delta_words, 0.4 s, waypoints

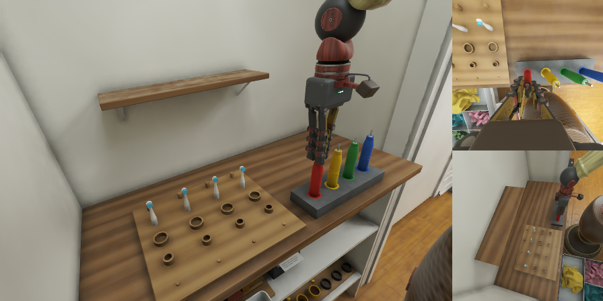R 208 269 463, 0 100 0, 87 0 50, 15. Base. Camera 432, -3 47 88, 100 7 0

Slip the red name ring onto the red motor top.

R right 1 down 3 open 18 B500500500
